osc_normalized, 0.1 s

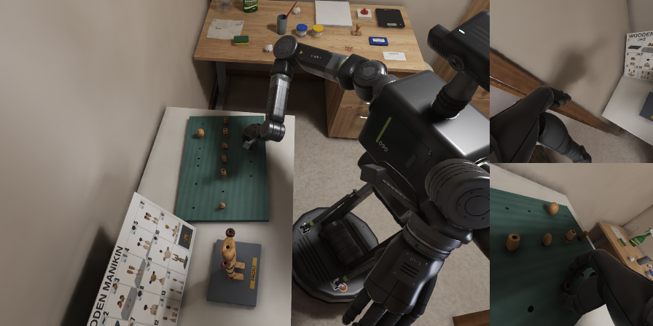R 328 -416 44, 0 -4 -100, 20 -98 4, 30, tips 15 24 125, 24 69 125, 6 69 125, -10 40 66, -21 39 59. L 434 263 527, 0 0 -100, -87 -50 0, 96, tips 15 12 123, 21 -106 124, 4 -106 125, -13 -107 122, -28 -104 102. Base. Camera 649 271 1050, -22 -51 -83, -91 41 -1

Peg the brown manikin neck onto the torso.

[-0.001, 0.000, -0.016, 0.000, 0.000, 0.000, 0.54, 0.005, 0.007, 0.000, 0.000, -0.009, 0.000, 0.001, -0.010, 0.001, 0.000, 0.000, 0.000, 0.000, 0.000, 0.000, 0.000, 0.000, 0.000, 0.000, 0.000, 0.000, -1.00, 0.000, 0.000, 0.000, 0.000, 0.000, 0.000, 0.000, 0.000, 0.000, 0.000, 0.000, 0.000, 0.000, 0.000, 0.000, 0.000, 0.000, 0.000]
